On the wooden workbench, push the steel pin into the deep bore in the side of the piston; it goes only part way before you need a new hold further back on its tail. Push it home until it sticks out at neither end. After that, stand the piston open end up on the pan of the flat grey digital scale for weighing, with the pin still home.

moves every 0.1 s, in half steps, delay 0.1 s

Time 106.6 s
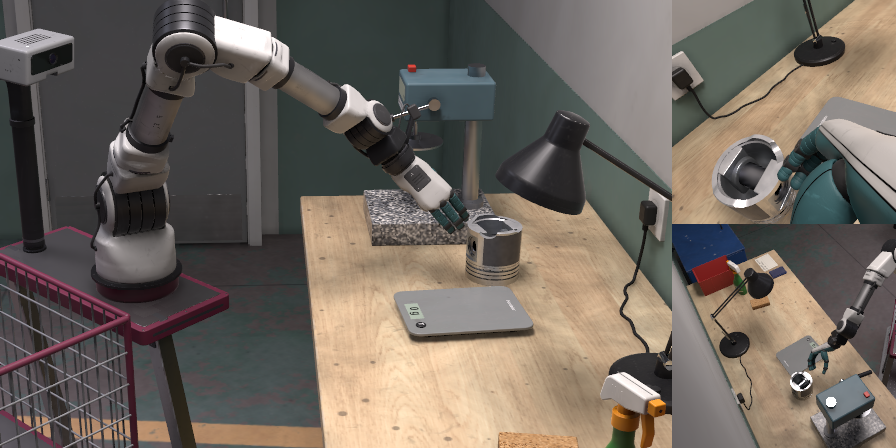C522 R555686741542571557555529422060t515509624i521585626m504585626r488585622e439598700

R517492502477470492500t500488498
R517492502477470492500i500505499r500506499
R517492502479470493500
R517492502479470493500
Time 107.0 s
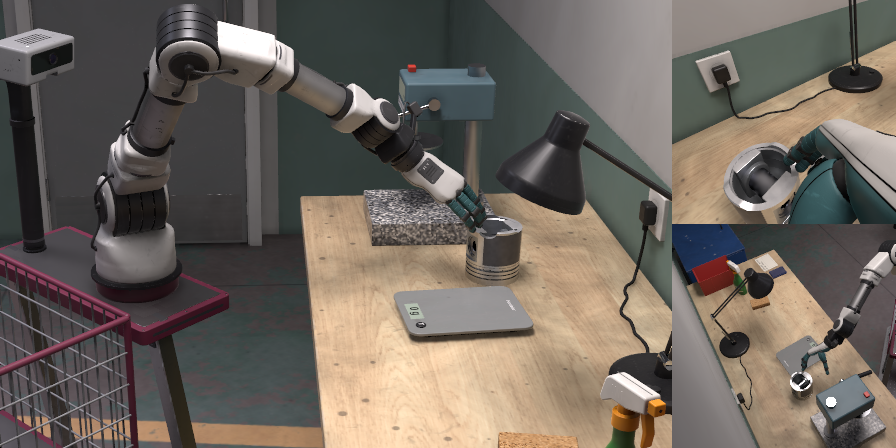C522 R559685741533579552573514433096t515488623i521604625m504606626r487605622e441600697

R517492502476468494500r500501500e520522476
R517492502476470494500
R517494502479470493500
R517494502479468493500
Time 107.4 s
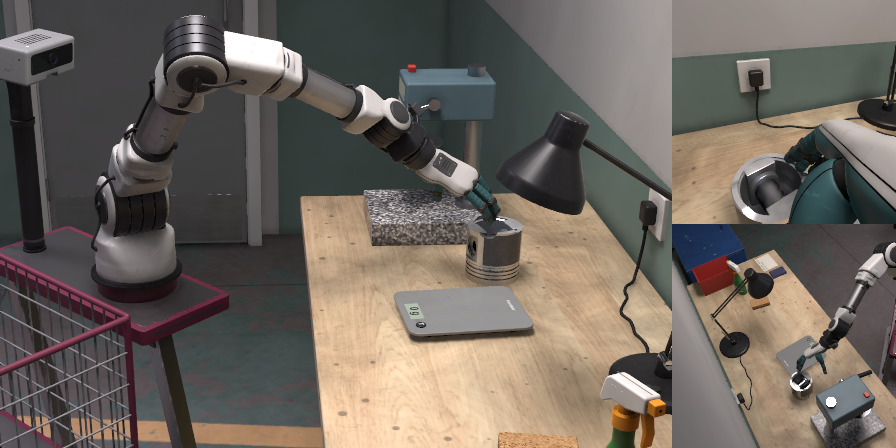C522 R563685742525586545586501450096t515488623i521606624m504606626r487607622e444604694

R517496502477468492500
R516500504477470492500
R516504504478470495500
R517504502478470495500
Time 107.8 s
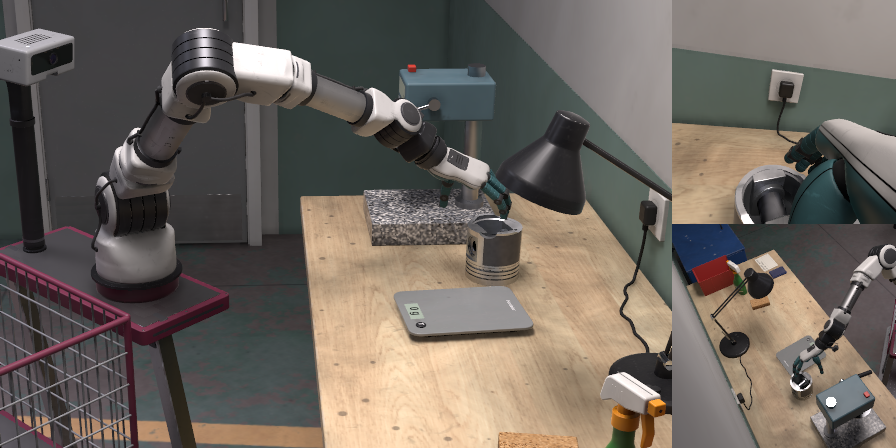C522 R567685742520591535595490472096t515488623i521606624m504606626r487607622e448608690

R515504501477470492500
R513502505477470492500
R515504506476470494500
R516502504478470495500
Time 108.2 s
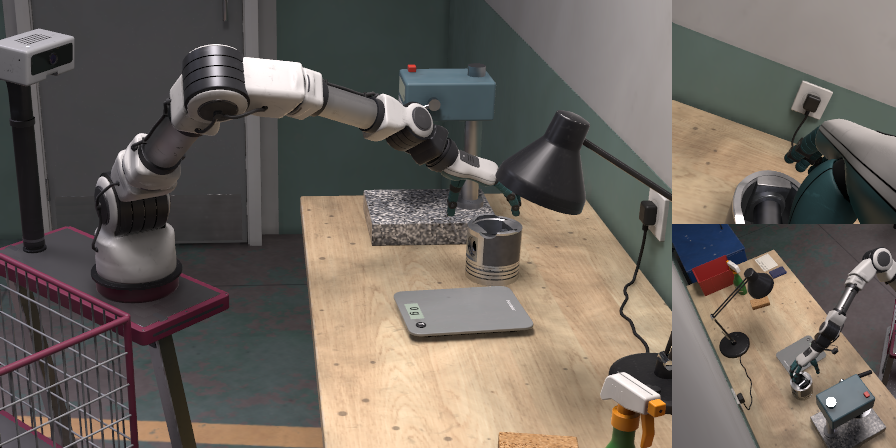C522 R571687742518596521598482500096t515488623i521606624m504606626r487607622e454615686

R515504501479470493500
R512502502480474494500
R509502505484478496500
R506500501488484496500
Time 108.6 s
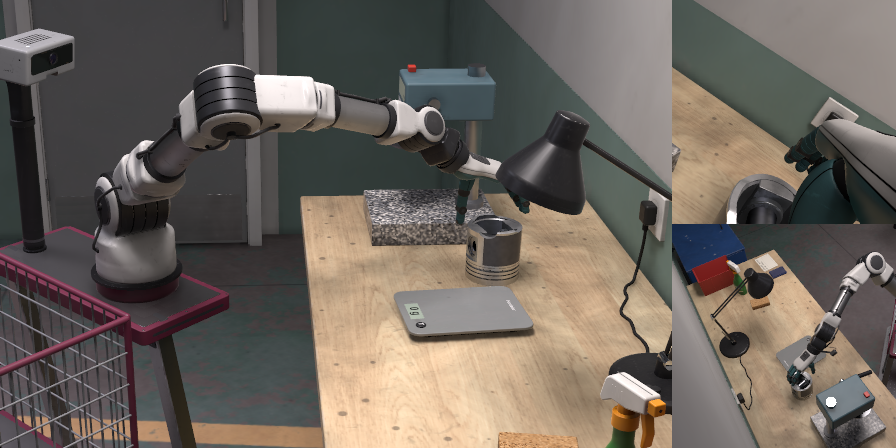C522 R574688743518598511596480520096t515488623i521606624m504606626r487607622e457620683

R503500499491488495500
hold
hold
R498496499500500500500
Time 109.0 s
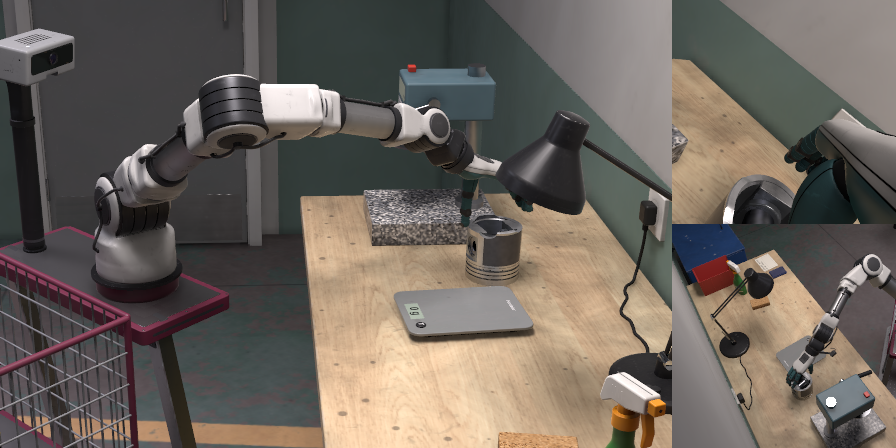C522 R576689743520598506593479530096t515488623i521606624m504606626r487607622e459623682

hold
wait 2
Ri500501500
Rt500495498i500506497m500503498r500501499
Rt500487494i499513493m500511493r500507496
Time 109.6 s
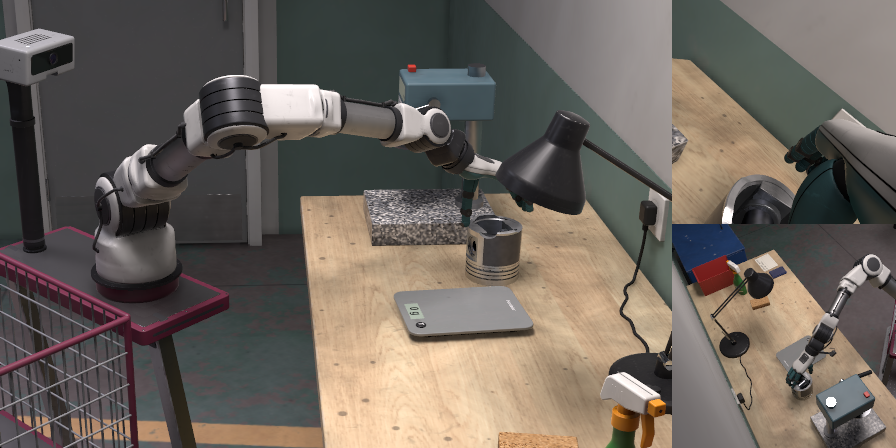C522 R576689743520598506593479530096t515488623i521606624m504606626r487607622e459623682

Rt500480488i500523485m500515490r500513492
Rt502481486i500523484m500520485r500516489
Rt499488490i500513489r500516488
Rt500496495i500504494
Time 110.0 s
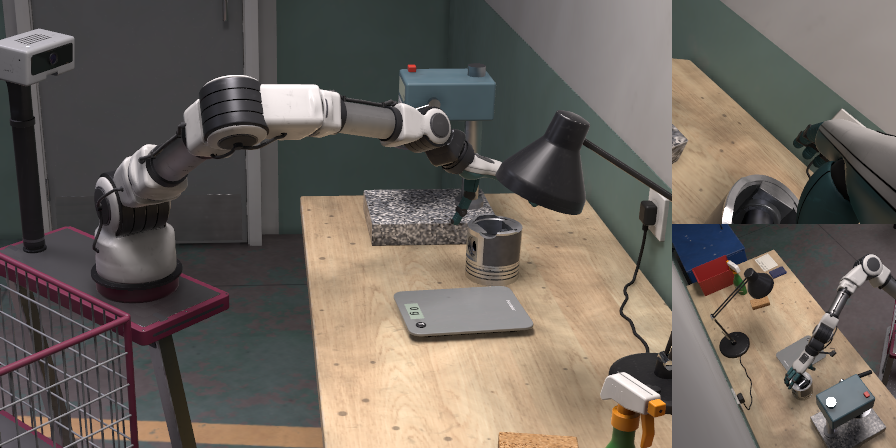C522 R576689743520598506593479530096t516467610i521628610m504625613r487621613e459623682

Rt499498497r500507494
hold
R496498500t500506505i500489509m500490508r500490508
R496506500t500512510m500488510r500488510
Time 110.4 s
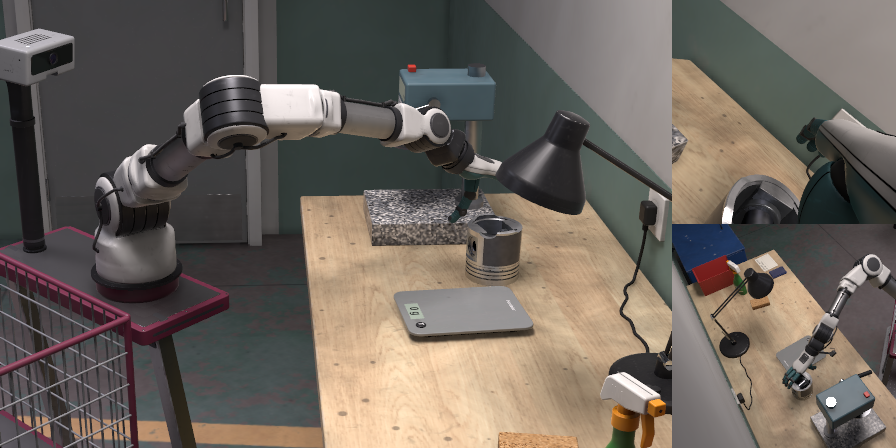C522 R576689743520598506593479530096t515464606i521629607m504630609r487630605e459623682

R496516500i500488509m500488509r500488509
R494526499t500509506i500494504m500490507
R494530499t500506503i500495503m500495503r500495503
R496532500t500504502i500496503m500496503r500496503e512516495
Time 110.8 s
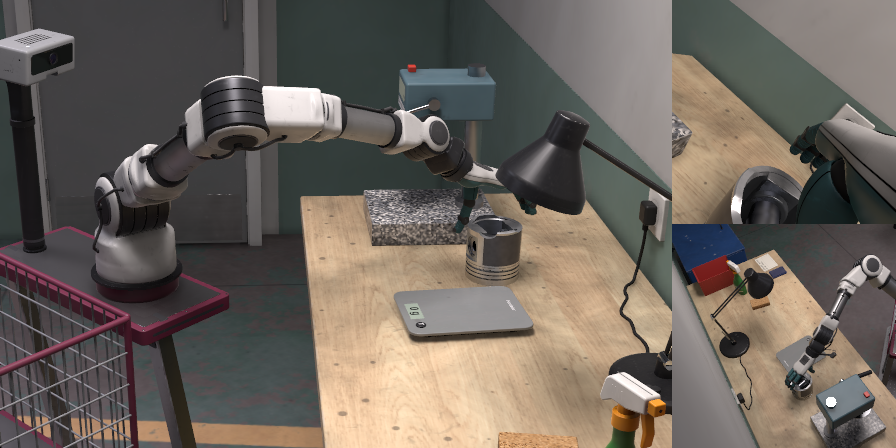C522 R575694742520598506593479530096t515476617i521616618m504615620r487617615e460624682

R498532499t500504502i500496503e513518493
R498528499t500501501i500499501m500498501e511514497
R497520501t500494497i500499501m500499500e509508500
R496514500t500501500e507506499
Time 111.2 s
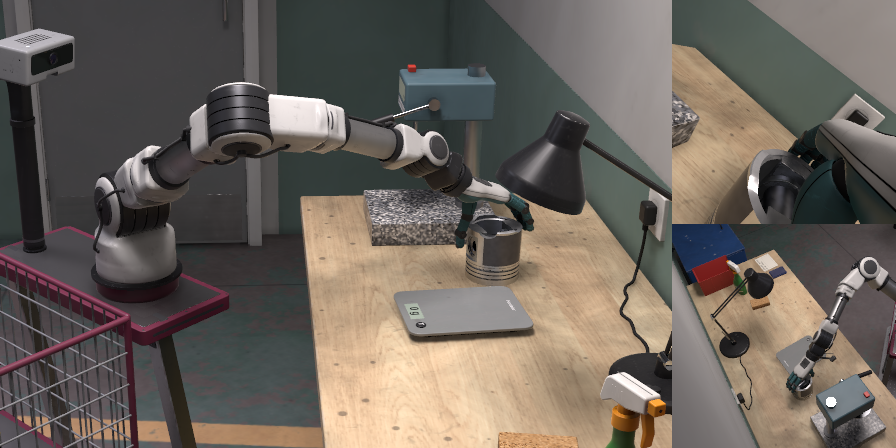C522 R576701742520598507593479531096t515481619i521613620m504612622r487613618e462626681

R496508500t500507502i500494502m500497500e504506500
Rt500501500i500499500m500501500e504504500
Rt500501500i500495502m501500500r500493503
Rt500506502i500492503m500498501
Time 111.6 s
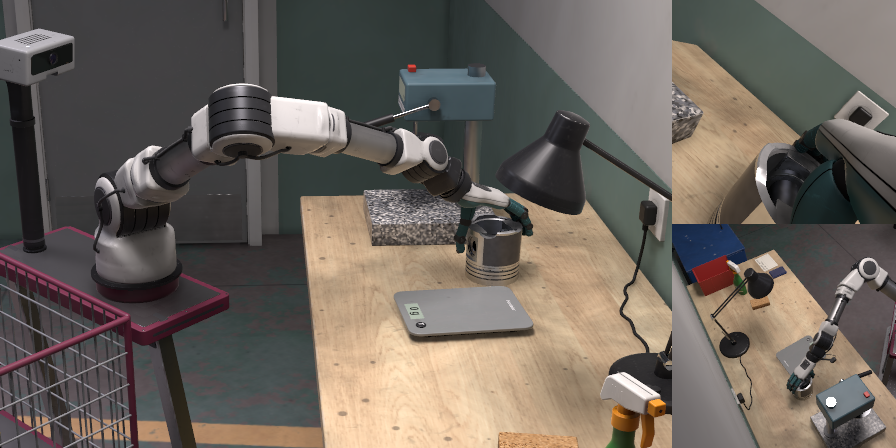C522 R575703742520598506593479530096t515482619i521612621m504611622r487613618e462627681

Rt500513504i500489504m500495501r500494503
Rt501516504i500487504m500495501
Rt501523504i500482505m500493501
Rt501521503i500482505m500494501
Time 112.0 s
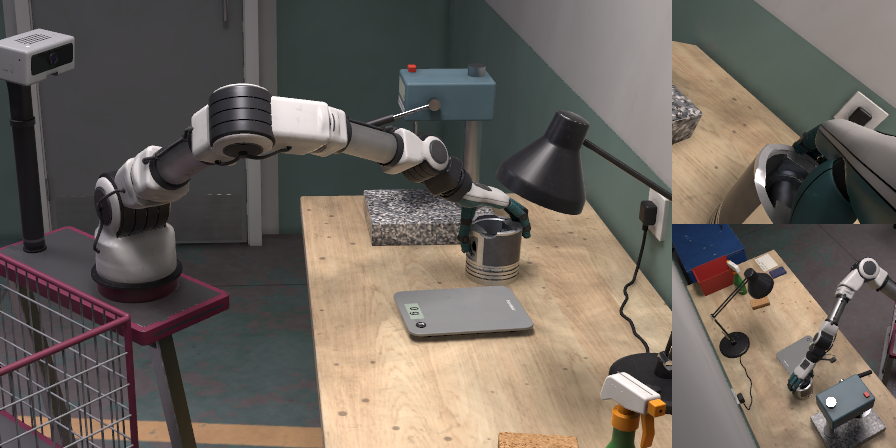C522 R576702743520598507593479530096t515495623i521608622m504607623r487606622e463627681

Rt500519501i499480505m500493502r500497500
Rt501519501i499476506m500491503r500494500
hold
Ri499474506
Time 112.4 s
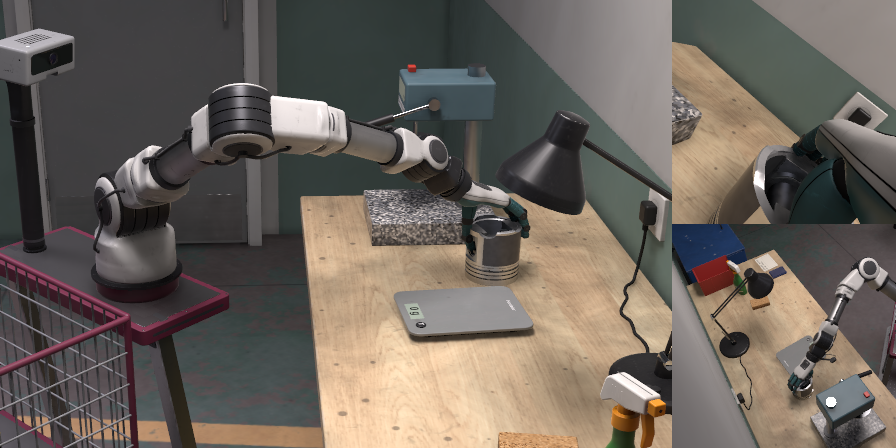C522 R576702743520598507593479530087t515503625i521608623m504602625r488601622e462627681

R495504497m500494501r500496501
Rr500496501
Ri499474506
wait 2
R497496501500500500500
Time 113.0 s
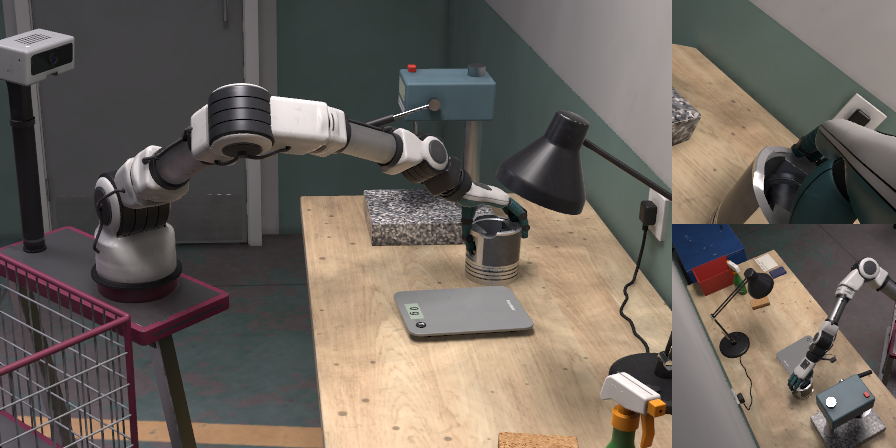C522 R576702743521597507593478531089t515501625i521609623m504601626r488600622e462627681

hold
Rt501524501i499473506m500497500r500499500
hold
R497496501500500500500
Ri499475506m500498500r500499500
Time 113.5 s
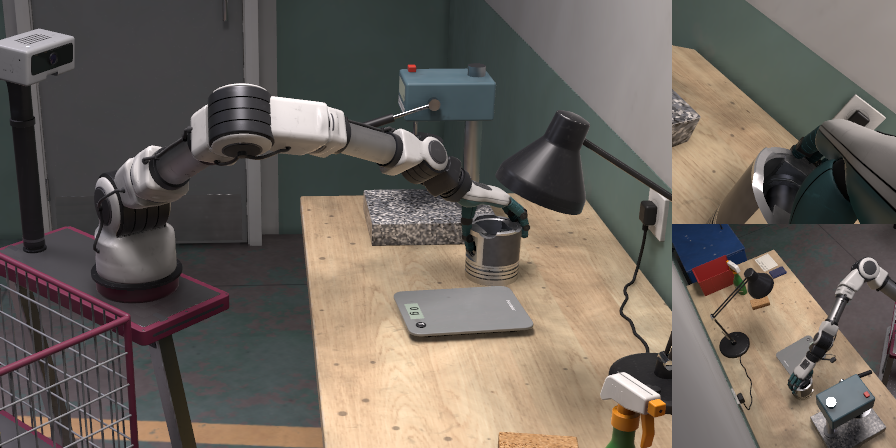C522 R576702743522597508592477531091t515498624i521608623m504600626r487599622e462627681

Rt502524501m500499500r500496500
hold
Rt501519502i499480505r500498500
Rt500508501i500493502m500499500r500500501
Rt500499500i500501500m500501500r500502500
Rt500498500i500502498m500503500r500504500
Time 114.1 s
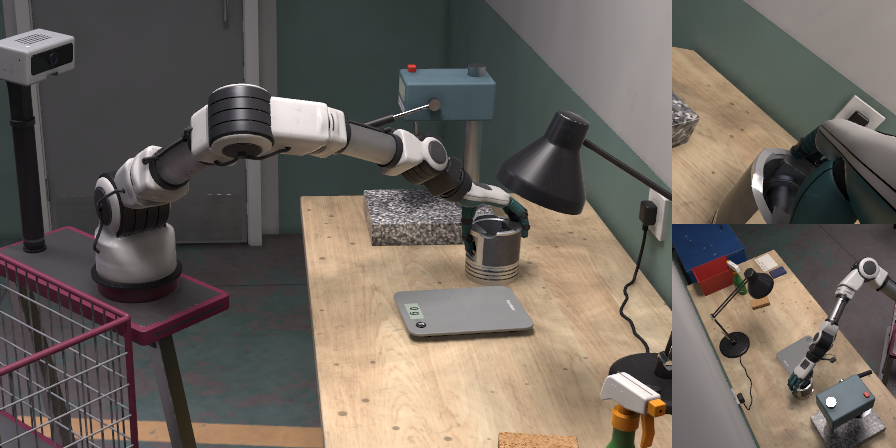C522 R576702743522597508592476530093t515496624i521609623m504599626r487598622e462627681

Rt500496500i500507496m500506500r500506500
Rt500485495i500513490m500514494r500515495
Rt501483493i500513489m500512495
Ri500507493
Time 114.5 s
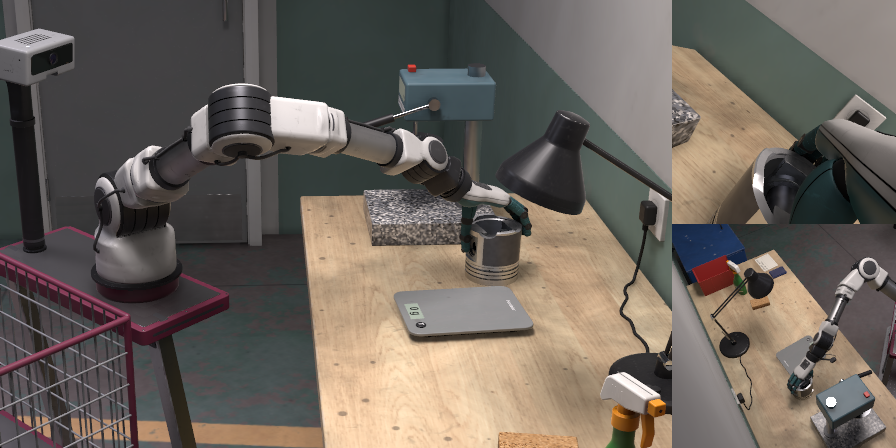C522 R576702743522597508592477531096t515486622i521617618m504609623r487609620e462627681

Rt500496498i500498501
Rt501502500i500492506
Rt501503501
Rt500502501
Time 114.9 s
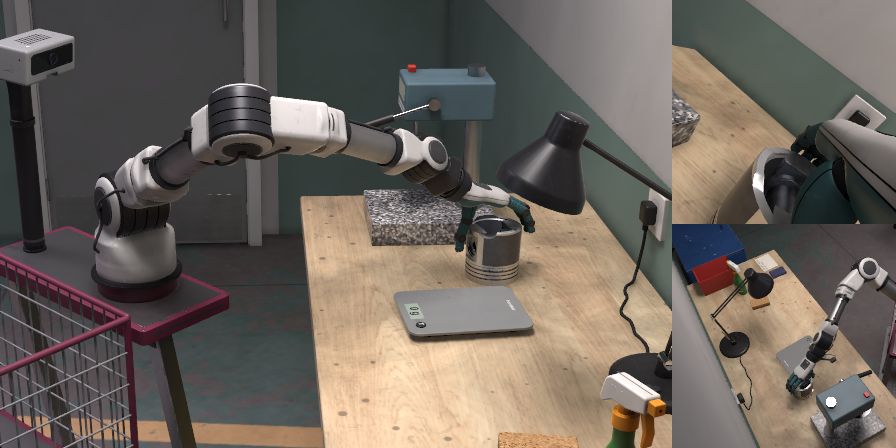C522 R576702743522597508592477531096t516479618i521615618m504614621r487614617e462627681

R496496498
R497502496494492511500
R496506495491482518500i500500501
R496504500493482512500
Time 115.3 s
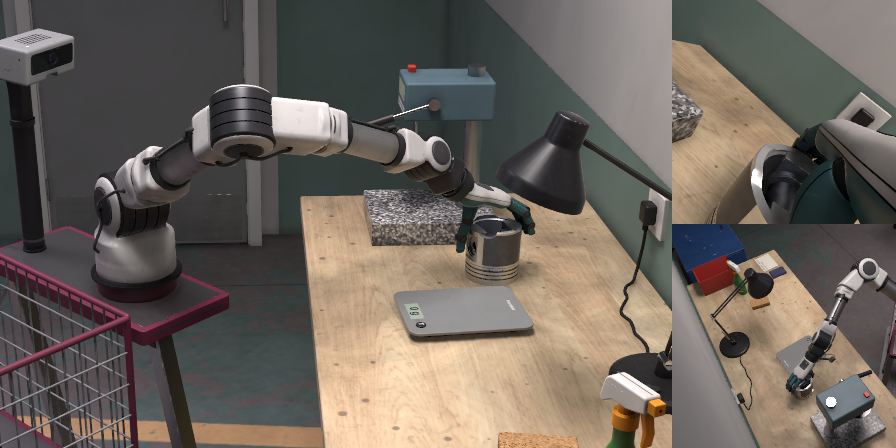C522 R576703742517598506592482535096t515480619i521614619m504614621r487615617e463627681

hold
hold
Rt500504502i500497501m500495503r500496503
Rt500506503r500495503
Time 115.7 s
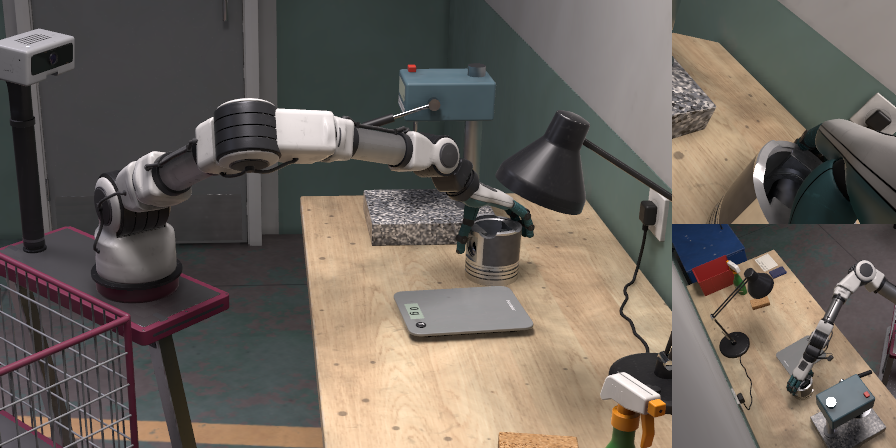C522 R576703742513599505590486540096t515480619i521615620m504614621r487614617e465632679

Rm500495503r500495503
Rt500504502i500499500m500494502r500494502
Rt500503502i501500500m500495501r500495502
Ri500501500m500495501r500495501
